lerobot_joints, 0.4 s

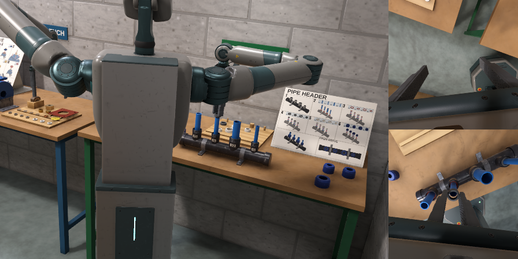R joints 101 67 -90 140 -80 93 -46, 396 -308 197, 0 0 -100, -88 -48 0, 28. L joints -41 131 21 101 118 -60 26, 569 448 179, 0 0 -100, 0 -100 0, 128. Torso joints 679. Base. Camera -1213 -61 717, 93 -9 -35, -6 -99 8
{"right_j1.pos": 100.7, "right_j2.pos": 67.0, "right_j3.pos": -89.6, "right_j4.pos": 139.8, "right_j5.pos": -79.7, "right_j6.pos": 93.2, "right_j7.pos": -45.6, "right_grip.pos": 22, "left_j1.pos": -41.0, "left_j2.pos": 131.2, "left_j3.pos": 21.1, "left_j4.pos": 101.5, "left_j5.pos": 118.0, "left_j6.pos": -60.0, "left_j7.pos": 26.1, "left_grip.pos": 100, "t1.pos": 678.8, "forward.pos": 0.0, "left.pos": 0.0, "turn_left.pos": 0.0}

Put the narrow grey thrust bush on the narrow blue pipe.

{"right_j1.pos": 97.5, "right_j2.pos": 67.2, "right_j3.pos": -91.0, "right_j4.pos": 140.5, "right_j5.pos": -83.8, "right_j6.pos": 91.3, "right_j7.pos": -45.5, "right_grip.pos": 0, "left_j1.pos": -41.0, "left_j2.pos": 131.2, "left_j3.pos": 21.1, "left_j4.pos": 101.5, "left_j5.pos": 118.0, "left_j6.pos": -60.0, "left_j7.pos": 26.1, "left_grip.pos": 100, "t1.pos": 678.7, "forward.pos": 0.0, "left.pos": 0.0, "turn_left.pos": 0.0}
